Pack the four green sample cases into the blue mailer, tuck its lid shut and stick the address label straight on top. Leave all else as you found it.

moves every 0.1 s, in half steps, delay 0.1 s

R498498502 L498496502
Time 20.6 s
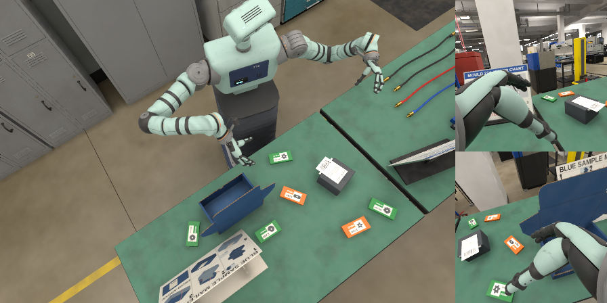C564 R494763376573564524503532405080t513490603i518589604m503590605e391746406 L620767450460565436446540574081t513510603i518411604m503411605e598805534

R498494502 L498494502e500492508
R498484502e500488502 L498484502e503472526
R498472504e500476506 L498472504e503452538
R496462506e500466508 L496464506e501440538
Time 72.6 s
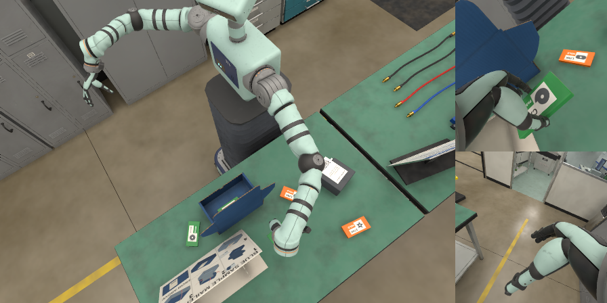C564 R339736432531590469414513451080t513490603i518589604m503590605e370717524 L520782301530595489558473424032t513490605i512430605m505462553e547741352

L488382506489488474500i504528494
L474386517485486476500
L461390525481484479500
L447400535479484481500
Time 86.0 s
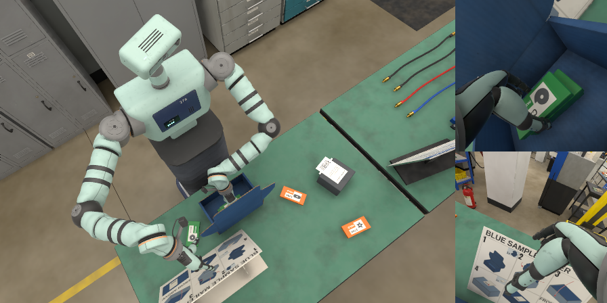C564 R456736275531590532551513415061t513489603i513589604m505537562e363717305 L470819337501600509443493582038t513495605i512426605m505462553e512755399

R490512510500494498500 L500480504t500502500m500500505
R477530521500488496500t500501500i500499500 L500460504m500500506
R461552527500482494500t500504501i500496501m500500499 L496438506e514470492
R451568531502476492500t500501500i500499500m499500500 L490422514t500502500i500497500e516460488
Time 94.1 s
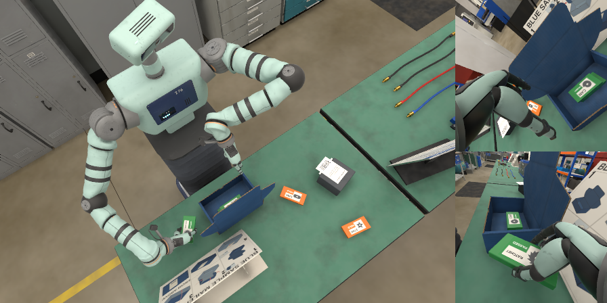C564 R425800307502582557600500497031t515510604i513570605m506538553e346750325 L478755361501600509443493582054t513506605i513416605m505463562e529688407

R500472504t501528493i503472494e508468504 L500472502e492442496
R500484504e508482504 Le492460494
hold
L500498504
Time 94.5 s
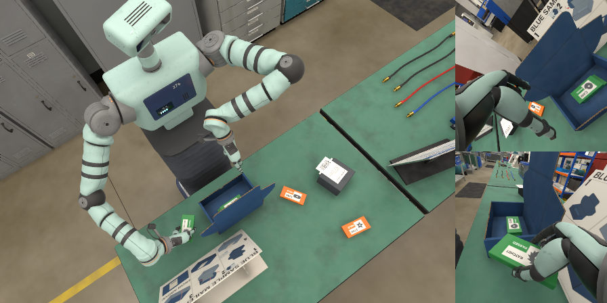C564 R425796307501582557600500498031t514510604i513570605m506538553e347745326 L478752361501600509443493582054t513506605i513416605m505463562e527679406

hold
hold
R507494524500512502500
R513492548502524504500
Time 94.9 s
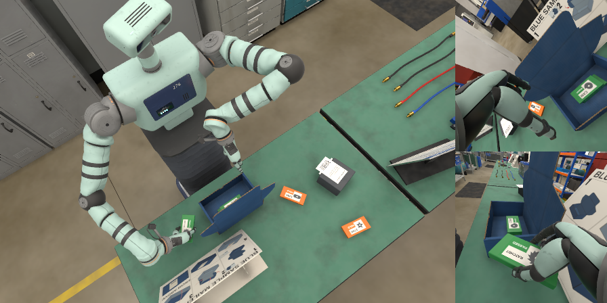C564 R425796308502582557600500496031t514510604i513570605m506538553e346746326 L478752361500600509443493582054t513506605i513416605m505463562e527679406

R526480559502534504500
R538468563500540504500
R546462559500538502500
R549460549498532500500
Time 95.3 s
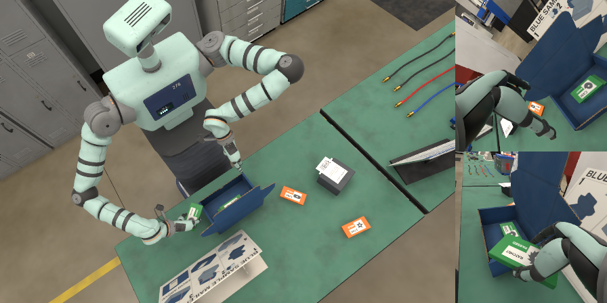C564 R432792320514582556595504470031t514510604i513570605m506538553e338746331 L477752361501600509443493582054t513506605i513416605m505463562e527679406

R551462539498530498500 L502498502
R553466535498528498500e518522508
R557472534496528498500
R561480534496530498500
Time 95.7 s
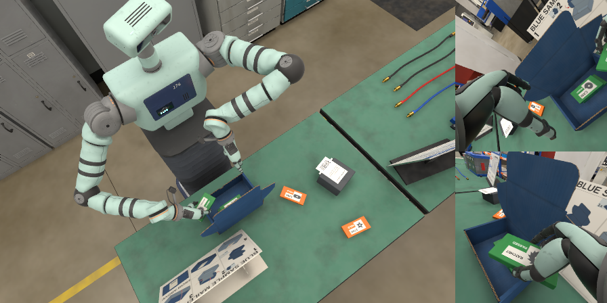C564 R444785327526583550586503450031t514510604i513570605m506538553e339748331 L478752361500600509443493582054t513506605i513416605m505463562e527679406

R571494536496532496500
R579512538498536496500
R579538538500536498500t500529493
R573556534500534498500
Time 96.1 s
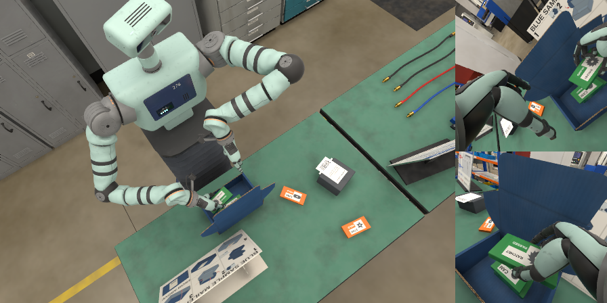C564 R461786334539583540571500430031t514510604i513570605m506538553e351760338 L478752361501600509443493582054t513506605i513416605m505463562e527679406

R555556527500528498500
R535544521500518500500
R514526512500508500500t503528494
R502508504
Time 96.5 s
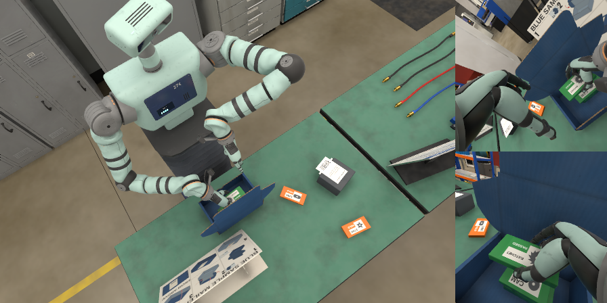C564 R472797339546582534558500419031t512510604i513570605m506538553e364770353 L478752361500600509443493582054t513506605i513416605m505463562e527679406

hold
hold
hold
hold
hold
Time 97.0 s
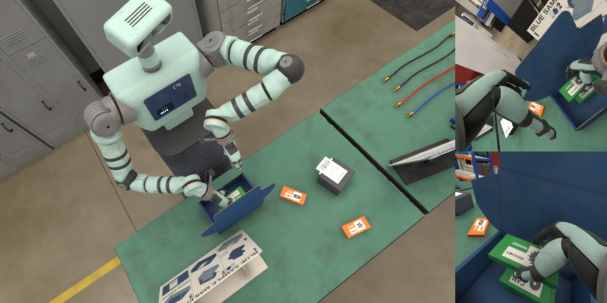C564 R472798339547582533558500419031t512510604i513570605m506538553e365771354 L478752361500600509443493582054t513506605i513416605m505463562e527679406

R498498500t503529493
hold
hold
hold
R498512504500502500500
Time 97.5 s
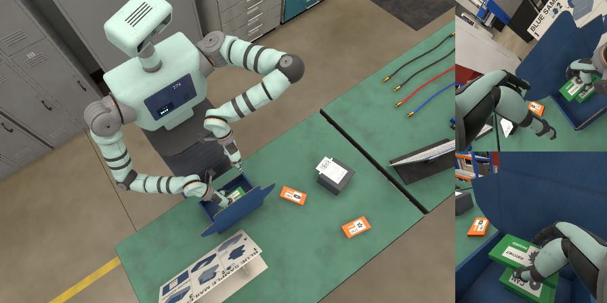C564 R472798338547582533558500419031t513510604i513570605m506538553e365771354 L478752361500600509443493582054t513506605i513416605m505463562e527679406

R496530506500504500500
R496542504500504500500
R498550502
R498548502
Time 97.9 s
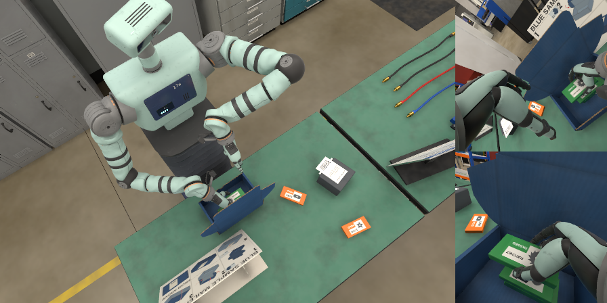C564 R472806339547582532556500417031t513510604i513570605m506538553e364772357 L478752361500600509443493582054t513506605i513416605m505463562e527679406

R498542502t503530493i502471494
R498532502
R498524502t503523496i502478496
R498514502t500508500i501492500
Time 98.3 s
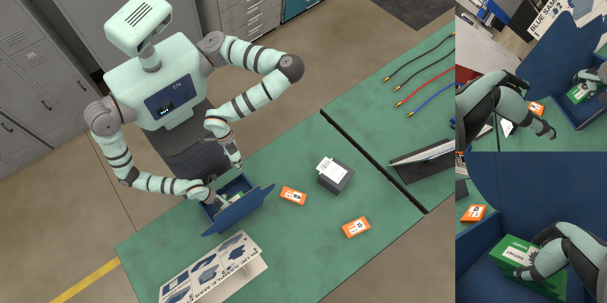C564 R472814339547582532556500417031t513510604i512570605m506538553e365773358 L478752361500600509443493582054t513506605i513416605m505463562e527679406

Rt499500500i501500500
Rt499499500i500501500
Rt500499500i501502500
Rt500498500i501502500
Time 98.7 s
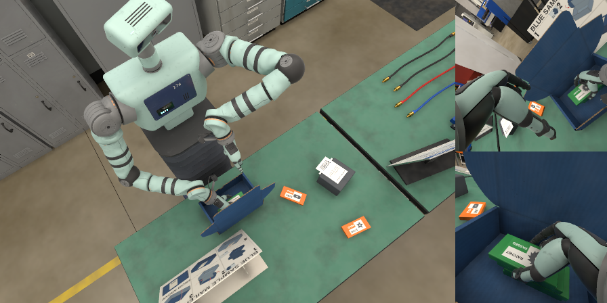C564 R472816339547582532556500417035t513508605i513572605m506538553e365773359 L478752361500600509443493582054t513506605i513416605m505463562e527679406

Rt500494499i500505500m500500501
Rt500491500i500508500m500499505
R500492502t500494500i500506500m500500505
R500474502i500501500m500500505
R496452502t500501500i500499500m500500506
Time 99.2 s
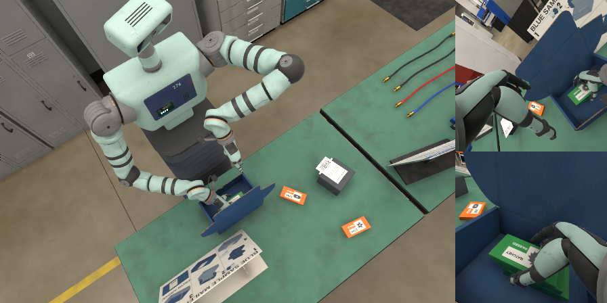C564 R472816339547582532556500417046t513500604i513580606m506537557e365773359 L478752361500600509443493582054t513506605i513416605m505463562e527679406

R488426502t500507501i500494501m500499504
R478406505t500503500i500498500e480492483
R460400507502496502500t500504500i500497500
R446398505t500511500i500489500m500500498
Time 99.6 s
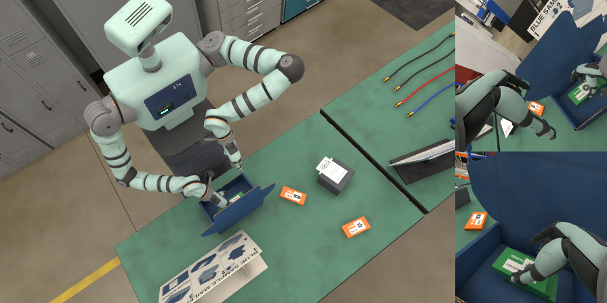C564 R468799340547582532556500417040t513504605i513576606m506536562e360771356 L478752361500600509443493582054t513506605i513416605m505463562e527679406

R442396502500494504500t500502500i500498500m499500500
R448394497498494506500t500502500i500498500
R460390491496494506500t500498499i500501499
R474386485492496504500t500506499i500492499m500500499
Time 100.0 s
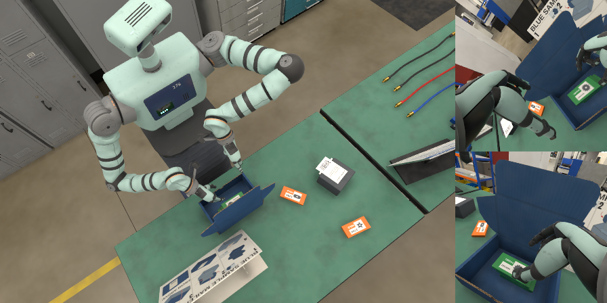C564 R456776339543584533559502419033t513508605i513571606m505536562e355767348 L478752361500600509443493582054t513506605i513416605m505463562e527679406

R485384478488496506500t500501500i499500500m500500501
R497386472484498506500t500505500i500497500
R513390462480500507500t500504500i500495500
R529404453478502507500i500495500
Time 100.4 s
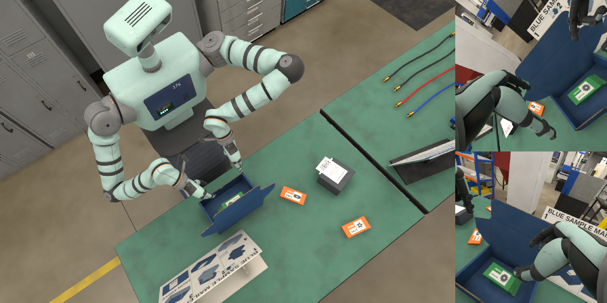C564 R454755335540588527560497420029t513511604i513568606m505536562e361760336 L478752361500600509443493582054t513506605i513416605m505463562e527679406

R550440443476506507500t500504500i500495500
R564478438474508505500i500497500
R555510452480508503500t500511499i501489498m501500498
R537524471488508502500t500501500i500499500m501500500
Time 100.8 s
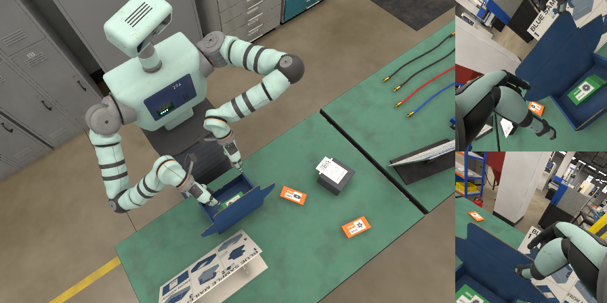C564 R463742321536593510558486420021t513516604i513562606m505536563e375749325 L478752361500600509443493582054t513506605i513416605m505463562e527679406

R518518490494504500500t500505499i500494499
Rt499497501i499504501m500500501
hold
hold
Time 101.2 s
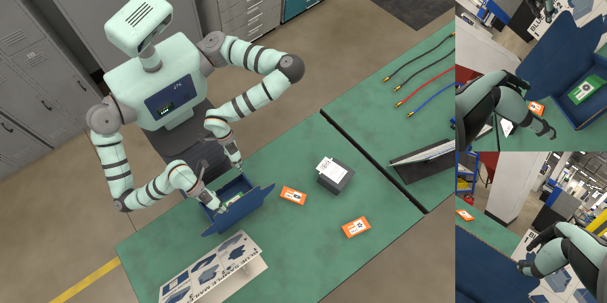C564 R469746317535594504556483419014t513520604i513557605m506536562e378749325 L478752361500600509443493582054t513506605i513416605m505463562e527679406

Rt500499500 B499500500
B490499497
B479498494
B475498494
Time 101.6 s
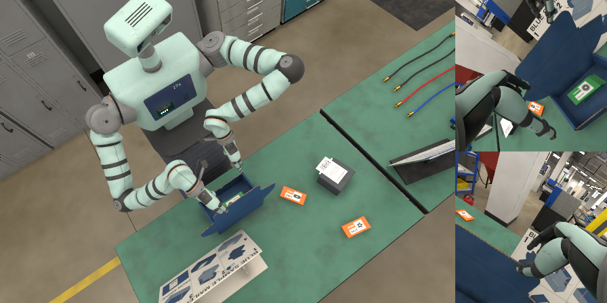C564 R468747317535594504555483418018t512518605i513561606m506536562e376750327 L477753361500600509443492582054t513506605i513416605m505463562e526679407

B481498496
hold
hold
R517508480
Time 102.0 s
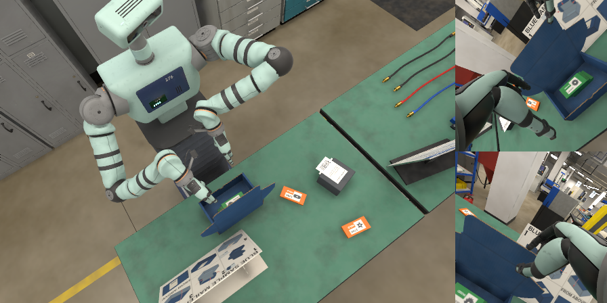C564 R458745326536593503554481418018t512518605i513561606m506536562e370750333 L468751370501600508444494583054t513506605i513416605m505463562e520679412

hold
hold
hold
hold
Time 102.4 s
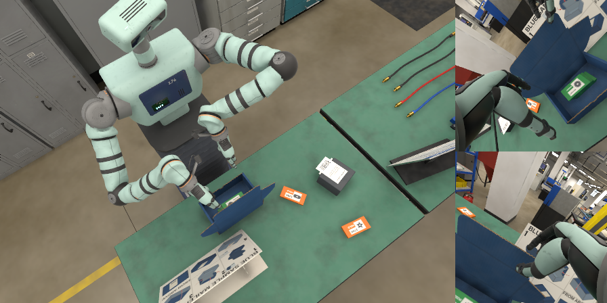C564 R462747321535594504554483418018t512518605i513561606m506536562e370750333 L472753365500600509444492582054t513506605i513416605m505463562e521680412

hold
hold
hold
R522500483
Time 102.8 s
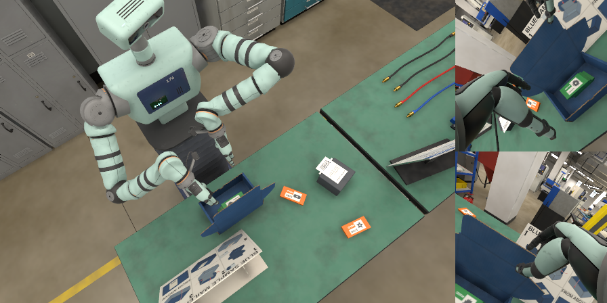C564 R460746324535593503554482418018t512518605i513561606m506536562e370750333 L470752368501600509444493582054t513506605i513416605m505463562e520680412

R533498473500498500500
R535498473
R531498477500498500500
R518496488
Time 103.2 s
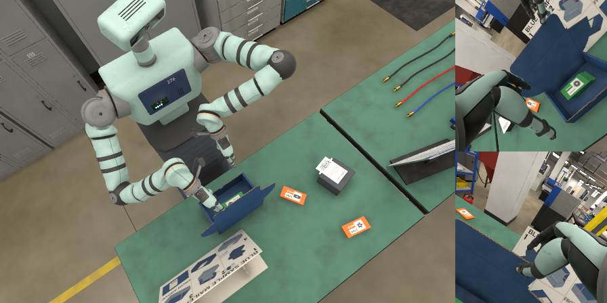C564 R466747318535594504555483418018t512518605i513561606m506536562e374747332 L471752367500600509444493582054t513506605i513416605m505463562e521679412

L496496504
hold
hold
R500508504
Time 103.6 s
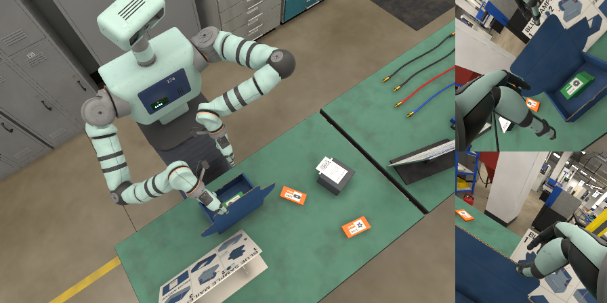C564 R469746316535594504555483419018t512518605i513561606m506536562e375746331 L471752367501600509444493582054t513506605i513416605m505463562e520679411

R498516506498500500500t500503500i500497500
R498524506t501506499i501494499m500500499
R498528506t500503500i500497500m499500500
R498530504t500502500i500497500
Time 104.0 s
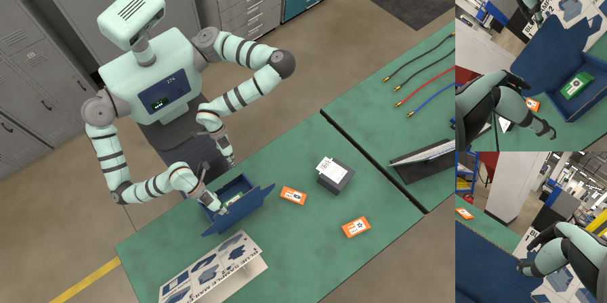C564 R469750316535594503555482419015t513520605i513558605m506536562e374748332 L471752367501600509444493582054t513506605i513416605m505463562e520679411

R498530502t501509498i501491498m500500499
R498532502t500501500i500498500m500501500
R498528502t500503500i500496500
R498514502t499501501m500500501
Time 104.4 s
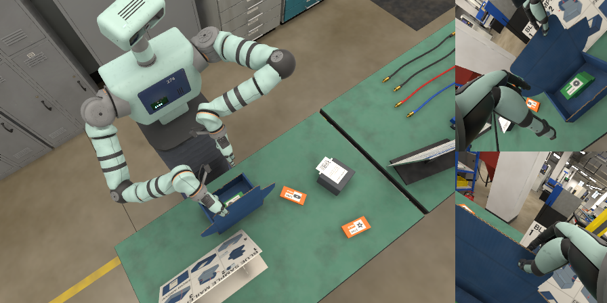C564 R469758317535594503555483419005t513526604i514552604m505536562e372751335 L471752367501600509444493582054t513506605i513416605m505463562e520679411

R498510502i500496500
Rt500504500i500495500
Rt500505500
Rt500505500i500495500
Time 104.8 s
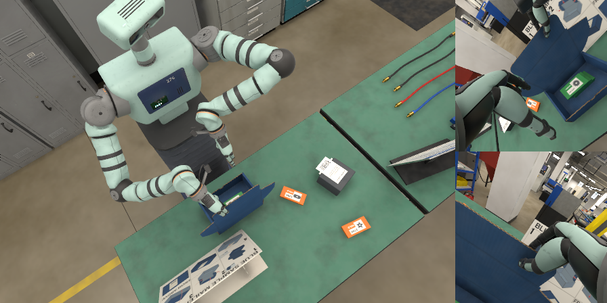C564 R469758317535594503556482419003t513527604i513550605m505537559e372751335 L471752368501600509444493582054t513506605i513416605m505463562e520679412

Rt500504500i501495500
Rt500505500i501495500
R496510502500500498500t500505498i501495498m500500504
R492510506488500488500t502515494i503486493m500500502
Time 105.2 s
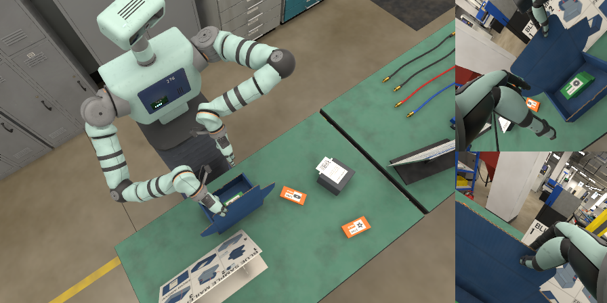C564 R469758317535594503556482419000t513531605i514545606m505537558e372752335 L471752367501600509444493582054t513506605i513416605m505463562e520679412

R488512512473500481500t503525487i505476485m500500499
R486514516469500477500t504529485i505474482m500500498 L498498500
R486516518469500475500i502475483m500500498
R486516516467500475500m500500498
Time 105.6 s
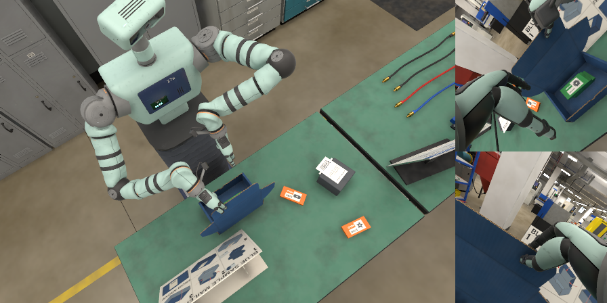C564 R467759319545589488553463423000t514533604i515542604m505538556e366756339 L471752367500600509444493582054t513506605i513416605m505463562e521679412

R486518514467500475500t503527485i505475484m500500498e455524531
R488520512467500475500
R488522512467500475500
R488526510467500475500
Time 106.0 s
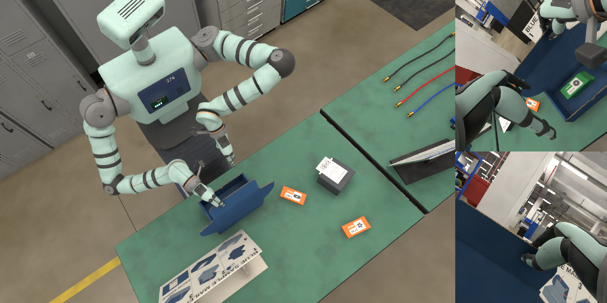C564 R465760322559573467544436437000t514535603i514544605m505539554e357762346 L471752368501600509444493582054t513506605i513416605m505463562e521679412

R490528510467500475500e473526545
R490530510467500475500e479522543
R490530508469500477500e485520538
R490534506469500477500e495514528
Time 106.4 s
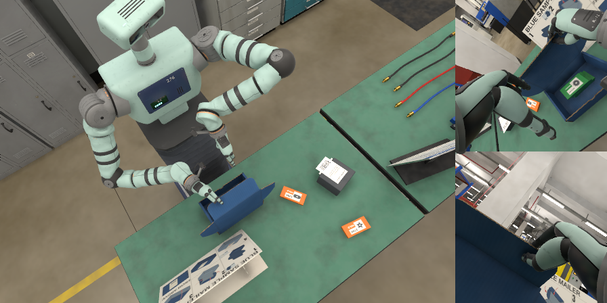C564 R463764325571548449528414458000t513536603i514545605m505539553e351768357 L471752368501600509444493582054t513506605i513416605m505463562e521679412

R492538506467498477500
R492540506467498477500
R494538504471498479500
R496524502484498488500
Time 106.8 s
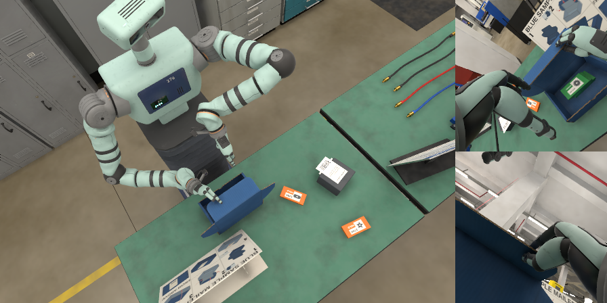C564 R462770327577525441515403479000t513536603i514545605m505538553e352769359 L471752367501600509444493582054t513506605i513416605m505463562e521679412

R498510500496500496500
hold
hold
Rt503519491i504479489m500500499
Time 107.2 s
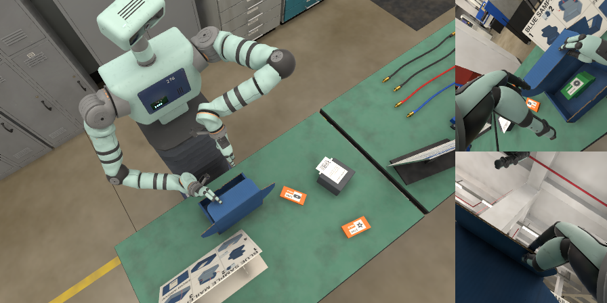C564 R462773327579516440509401486000t512535603i514544605m505538553e354770359 L471752367501600509444493582054t513506605i513416605m505463562e521679412

R496498498502500502500t501507497i501492497m500500499 L502498502t500498500i500503500
R496490498508500508500t500499500i500501500m500500501 L522502503494500506500t500497501i500504501
R496480498514502512500t500501500m500500501 L544508503490500512500t500488502i500512502m500501498
R496468500520502515500t500500499i500501500 L570518500484498518500t500496500i500503500m500501500
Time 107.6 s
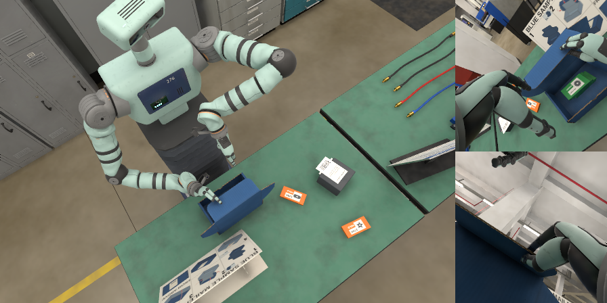C564 R461772327578521441513403482000t512534603i514546605m505538553e352770360 L474753367497600506444493583051t513504605i513419606m505463562e526683419

R496458504527500519500 L586524496481494523500t500493499i500504499
R492450512529500519500t500496500i500501499 L592528489479492523500t500495498i500505498m500500501
R488446516529500519500t500495500i500502499m500500501 L592532481477490523500t500493499i500508499
R484446516529500519500t500490501i499510499m500500503e498496492 L587534476477488523500t500491500i500511500
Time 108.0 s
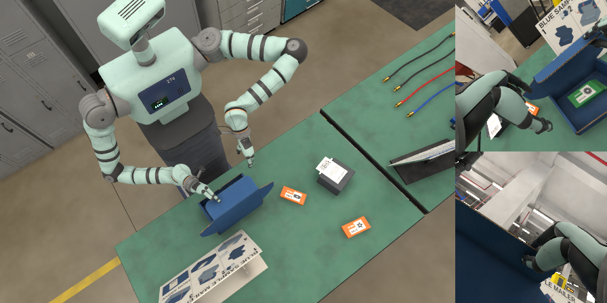C564 R460764328573543447526411462000t512532603i514548605m505538554e348771364 L492759364481598493441495581036t513494605i513428605m505464562e536693441

R482452510529502519500t500487501i499513500m500499505e505492478 L583536468477486523500t500490500i500506500
R476474487533510523500m500499503e512494482 L581540462475486523500t500491500i500505500
R471494463539516523500m500498504e518496488 L575540462475488523500t500498500i500504500
R467508451543518523500i500502501m500499504e518496490 L559532470479492519500t500498500
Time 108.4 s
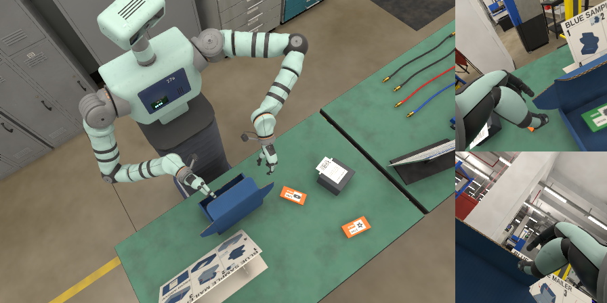C564 R456757329565562456535424445015t512521604i513559605m505537558e349769360 L508766357467592477436496576023t513485605i513435605m505464562e537700448

R464518445543516521500m500500504e518496488 L541524479484494512500t500495499i501506499m500500499
R464522445545512519500e514494482 L520512489490496506500t500485497i501514497m500500498
R464526443546510515500e509488474 L502502496t500498500i500502500m500499500
R466528441548504511500 Lt499503501i499496501m500500501
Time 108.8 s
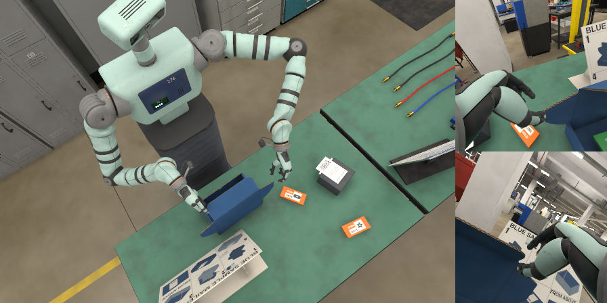C564 R449761318550583474537452420018t512518604i513561606m505536562e351768357 L517772352459584465433498574013t513479604i514443604m505464561e537706450

R470530439548498507500
R472530437546494503500
R476528439544490499500
R483520450536490495500
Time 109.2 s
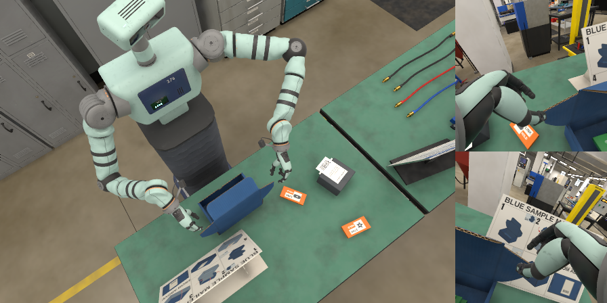C564 R442770304545589510540489409018t512518604i513561606m505537562e348761346 L517772351459584465432498574018t512482605i513439605m505464562e537706450

R489512466526492493500
R494504484512494496500
hold
R498498502500500500500
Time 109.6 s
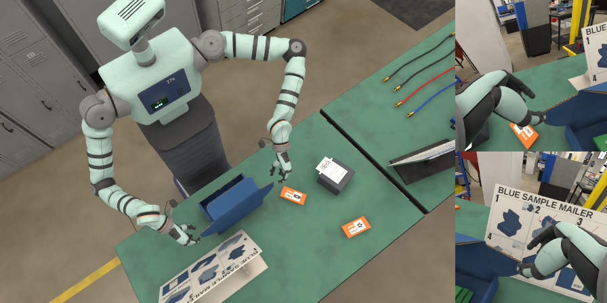C564 R440772298547584526545502411018t512518604i513561606m505537562e347758343 L517772351459584465432498574018t512482605i513439605m505464562e537706450

hold
hold
hold
L496498500
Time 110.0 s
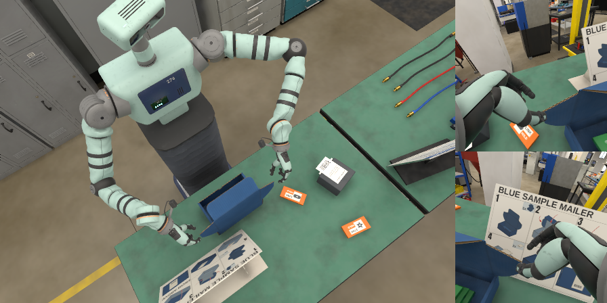C564 R440772298547584526545502411018t512518604i513561606m505537562e347758343 L517772351459584465432498574018t512482605i513439605m505464562e537706450

L496498498
hold
hold
hold
R502502504i500499500 L496502500
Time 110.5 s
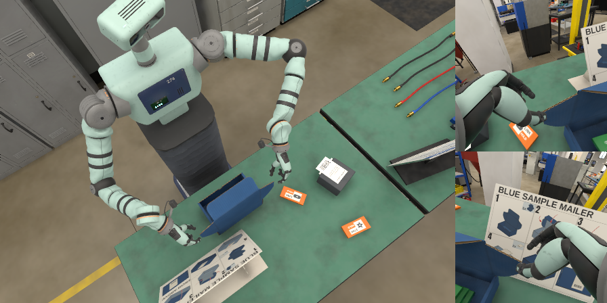C564 R440772298547584526545502411018t512518604i513561606m505537562e347758343 L517772351459584465432498574018t512482605i513439605m505464562e537707450

R508508504t501502501i500498500 L492510496500498500500t500498500i500502500
R512516504t501504500i500494499 L490516492
R512518506500498498500t500501501i499497500 L488520492500498502500t500496500i500503500
R512518508t500501500i500497500 L486520492t500495499i500503499
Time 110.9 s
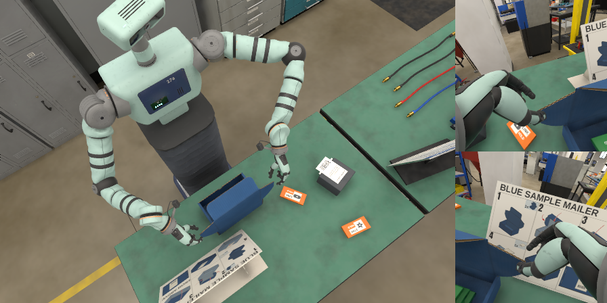C564 R442776298547584526546502411014t513520604i513557605m505537562e349759344 L515776349459584464431498573015t513480605i513441605m505464562e536710448

R510518508t501509498i501491498m500500499 L486518492t501488497i501510498m500500498
R510520508t500502500i500497500m499500500 L488518492t500496500i500504500m500499500
R510520510t500504500i500496500m500500501 L488518492t500498501m500500501
R510518510t499501501m500500501 L488518492t500500501i500501501m500500501
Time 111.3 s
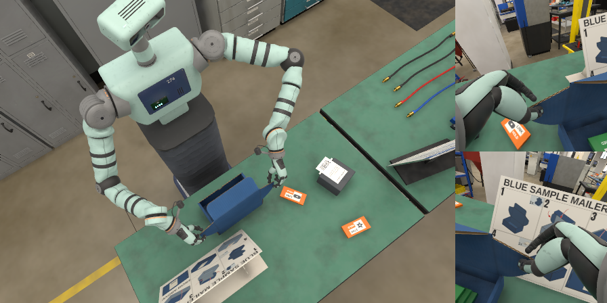C564 R445780300548584527546502411008t513524604i513553605m505537562e351761345 L513780348459584464431497573005t513473604i513447605m505463562e535714446

R508518508t500503500 L488516492i500502500
R506510506t500505499i500494499m500500499 L492510496t501488496i502512496m500500498
Rt501512496i502487496m500500497 Lt500498500i500501500m500500501
Rt502517494i503483493 Lt501490497i501507498m500500499
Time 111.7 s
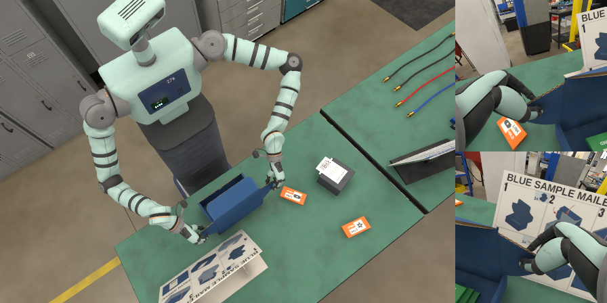C564 R447784301548584526546502411003t513527604i513549605m505537562e352762347 L511783346459584464431498573001t513472604i514453603m505463561e534718444

Rt502515495 Lt501484494i501510496m500500497
Rt503522490i503487492m500500497 Lt503476489i504519490m500500497
Rt503525488i503484490 Lt503473487i503518490
Rt504526487i504483490 Lt503472487i503515492m500500498
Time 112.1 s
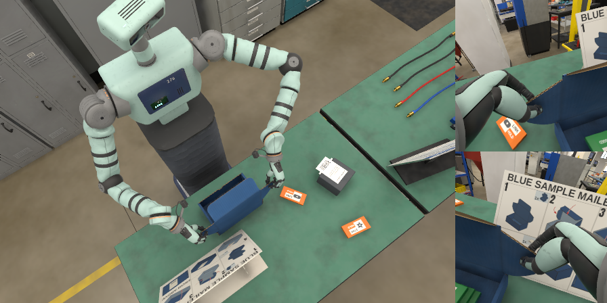C564 R447784301548584527546502411000t513530603i515540602m505538560e352762347 L511784346459584464432497573000t513470603i515460601m505462559e534718444

R496496502500504500500m500500497 L498498502500498500500m500500498
R492496510502514500500t503525488 L492498508500488500500m500500498e498510504
R490496516502522500500 L486500514500476502500t503474487i503516490m500500498e496520510
R491496520504528498500m500500498 L482500516500470504500t504476487i504517489m500500498
